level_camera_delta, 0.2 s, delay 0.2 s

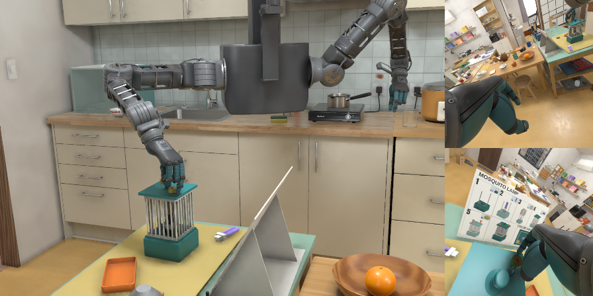R -155 411 1265, 0 100 1, 70 0 -71, 19, tips 15 23 124, 15 70 125, 6 43 74, -10 40 66. L 702 313 1930, -17 98 1, 6 0 100, 23, tips 15 -20 124, 15 -73 125, 7 -43 74, -10 -40 66. Base. Camera 644, -1 23 97, 100 3 0

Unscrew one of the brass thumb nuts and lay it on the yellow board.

R500504498500500500491t500506500i500494500m500500500r500500500 L500500500500500500501t500500500i500500499m500500500r499500500 B500500500
